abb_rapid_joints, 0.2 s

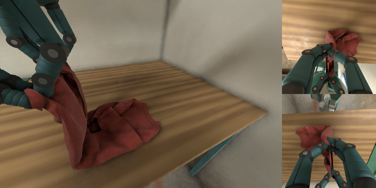R joints 104 16 -73 100 95 -89 -5, 295 118 195, 0 0 -100, -35 94 0, 0, tips 0 -9 145, 12 2 146, -12 3 146. L joints 89 62 -68 113 -84 91 1, 409 163 197, -1 0 -100, 35 -93 0, 0, tips 0 5 144, 12 -4 146, -12 -3 146. Torso joints 483. Base. Head -3 36. Camera 196 -5 255, 81 -4 -58, -5 -100 0
T_ROB_R: MoveAbsJ [104.5,16.1,-72.6,100.3,95.3,-89.3,-4.8], vmax, fine, tool0;
T_ROB_R: g_MoveTo 0.0;
T_ROB_R: Set_thumb [0.0,-8.6,145.3];
T_ROB_R: Set_index [11.5,2.3,145.9];
T_ROB_R: Set_middle [-11.5,3.1,146.2];
T_ROB_L: MoveAbsJ [88.7,62.0,-68.3,113.4,-83.7,90.7,1.5], vmax, fine, tool0;
T_ROB_L: g_MoveTo 0.0;
T_ROB_L: Set_thumb [0.0,4.9,144.5];
T_ROB_L: Set_index [11.5,-3.6,146.1];
T_ROB_L: Set_middle [-11.5,-3.2,146.0];
Set_torso [482.9];
Set_base [0.0,0.0,0.0];
Set_head [-3.0,35.6];

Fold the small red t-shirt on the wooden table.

T_ROB_R: MoveAbsJ [104.7,15.0,-72.5,99.7,95.3,-89.4,-5.0], vmax, fine, tool0;
T_ROB_R: Set_thumb [0.0,18.5,128.5];
T_ROB_R: Set_index [11.5,-16.8,134.6];
T_ROB_R: Set_middle [-11.5,-17.5,134.6];
T_ROB_L: MoveAbsJ [88.3,63.3,-68.1,114.7,-83.6,90.5,1.9], vmax, fine, tool0;
T_ROB_L: g_MoveTo 0.2;
T_ROB_L: Set_thumb [0.0,-20.2,128.3];
T_ROB_L: Set_index [11.5,16.4,134.3];
T_ROB_L: Set_middle [-11.5,16.6,134.9];
Set_base [2.6,-2.4,-0.6];
